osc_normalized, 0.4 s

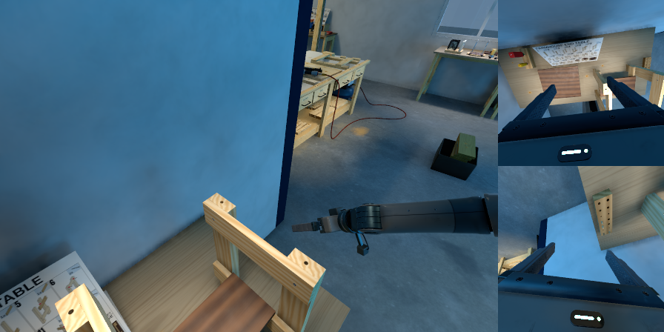R 607 -415 216, 62 23 -75, -7 97 24, 128. L 470 398 724, 0 0 -100, 51 -86 0, 128. Base. Head -18 37. Camera 137 -27 924, 75 -24 -61, -31 -95 0

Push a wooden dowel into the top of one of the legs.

[0.035, 0.237, -0.160, 0.593, 0.459, -0.736, -1.00, 0.001, 0.002, -0.001, 0.000, 0.000, 0.000, -1.00, 0.000, 0.000, 0.000, 0.000, 0.000]
